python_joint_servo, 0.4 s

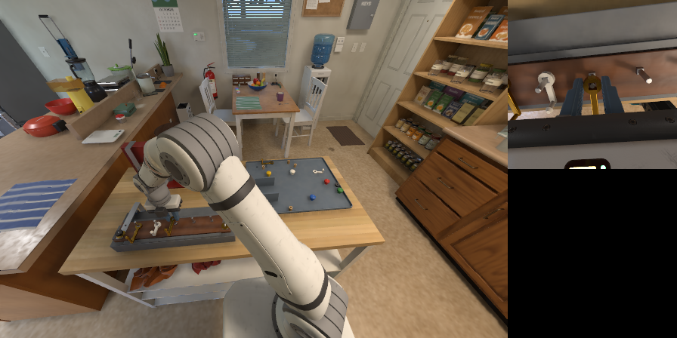R joints -50 34 99 0 46 53, 413 424 119, 1 0 -100, -4 -100 0, 24. Torso joints 554. Base. Camera 6 140 731, 73 -9 -68, -12 -99 0
arm.servo_j([-0.879, 0.602, 1.736, -0.007, 0.800, 0.923])
arm.gripper.move(0.024)
torso.move(0.554)
base.move(0.000, 0.000, 0.000)

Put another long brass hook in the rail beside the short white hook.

arm.servo_j([-0.879, 0.650, 1.748, -0.007, 0.739, 0.923])
arm.gripper.move(0.018)
